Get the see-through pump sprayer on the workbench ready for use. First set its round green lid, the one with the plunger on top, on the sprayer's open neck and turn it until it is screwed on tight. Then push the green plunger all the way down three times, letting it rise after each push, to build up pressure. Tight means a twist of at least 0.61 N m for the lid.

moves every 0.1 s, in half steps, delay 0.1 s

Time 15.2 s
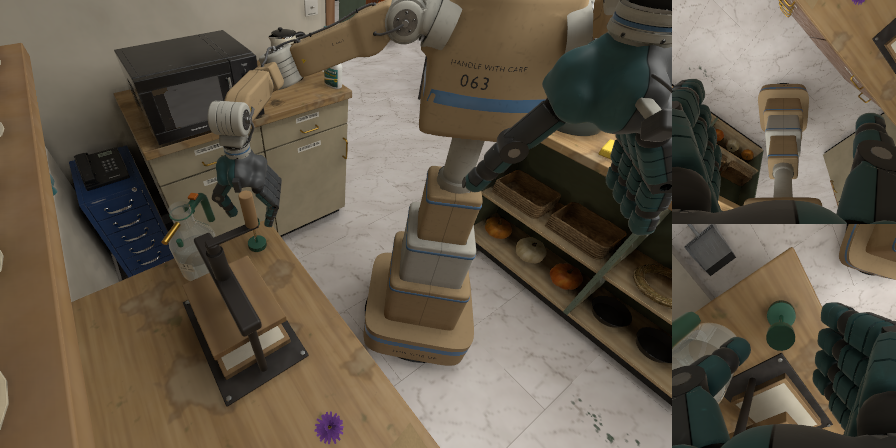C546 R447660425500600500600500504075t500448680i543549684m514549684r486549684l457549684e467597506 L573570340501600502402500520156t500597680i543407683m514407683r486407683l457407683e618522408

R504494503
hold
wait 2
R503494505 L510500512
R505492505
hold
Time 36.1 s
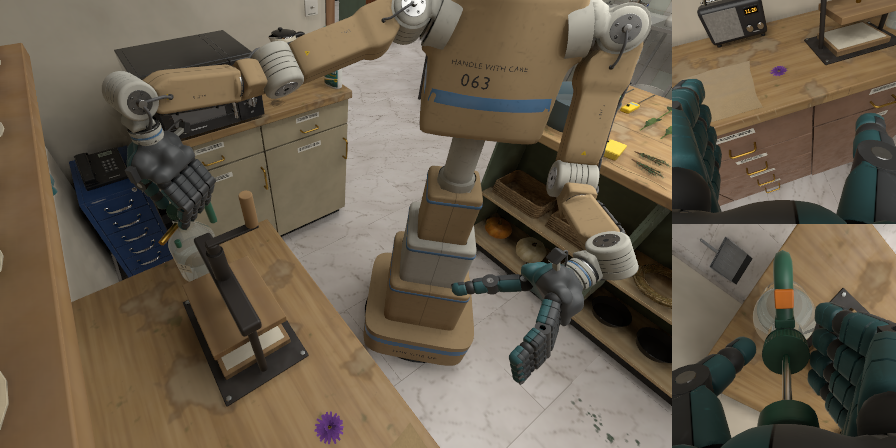C546 R411637404501600500595500468062t500454681i543542683m514542683r486542683l457542683e471581462 L580655338413538468470511595156t500597680i543407683m514407683r486407683l457407683e663643438

hold
hold
R509494508
hold
hold
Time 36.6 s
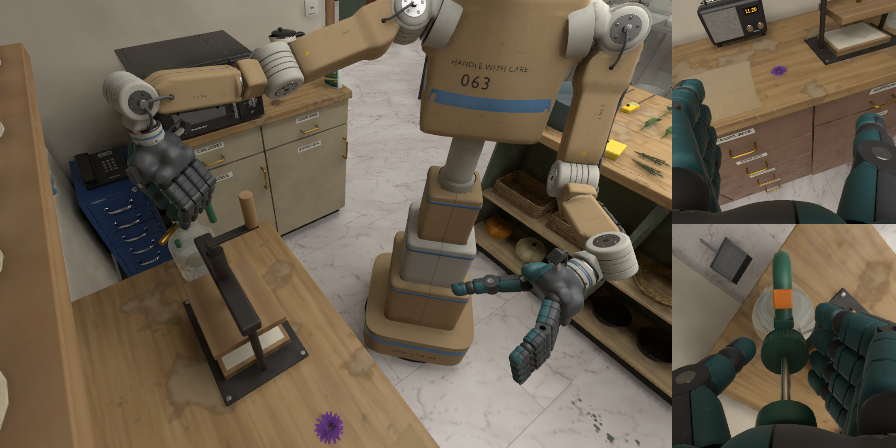C546 R412637404500600500595500468062t500454681i543542683m514542683r486542683l457542683e471581463 L580655338413538468470511595156t500597680i543407683m514407683r486407683l457407683e663643438

hold
Rt500503500i500497500m500497500r500497500l500497500
R506496503t500509500i500492500m500492500r500492500l500492500
Rt500512500i500488500m500488500r500488500l500488500
Rt500512500i500488500m500488500r500488500l500488500
Rt500513500i500488500m500488500r500501500l500488500
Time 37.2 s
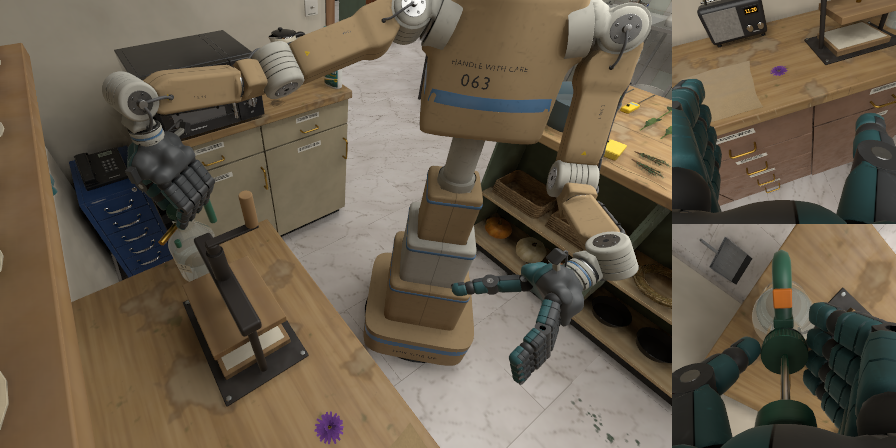C546 R411637404501600500595499468048t500461681i543535684m514535684r486535684l457535684e471581462 L580655338413538468470511595156t500597680i543407683m514407683r486407683l457407683e663643438

Rt500505498i500500499m500500499r500500499l500500499
Rt500513496i500497498m500497498r500497498l500497498 E502500
Rt500520493i500493497m500493497r500494497l500493497 E519501
Rt500521493r500491498 E548503
R507494506i500490498m500490498r500490498l500490498 E580505
